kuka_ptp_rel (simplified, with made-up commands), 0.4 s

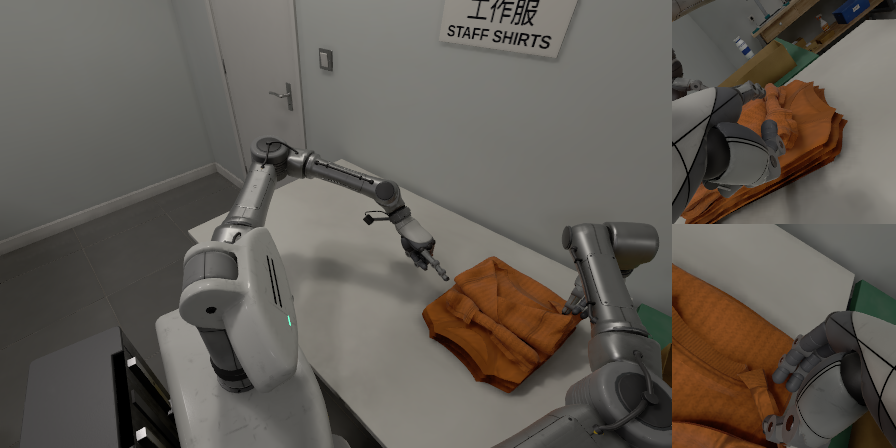R joints 86 31 -64 57 79 -90 42, 786 -134 121, -45 0 -89, 89 0 -45, 32, tips 15 27 134, 25 75 135, 6 75 135, -11 76 131. L joints 83 76 -82 113 135 -38 -50, 580 177 101, 3 -25 -97, -13 96 -25, 0, tips 28 -86 99, 29 -155 105, 6 -43 72, -11 -41 63. Torso joints 590. Base. Camera 52 -257 792, 40 67 -63, 85 -53 -2

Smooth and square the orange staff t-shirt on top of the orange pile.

R: PTP_REL {A1 -0.15, A2 0.16, A3 0.02, A4 0.21, A5 -0.04, A6 0.05, A7 0.01}
R: GRIP(32.5)
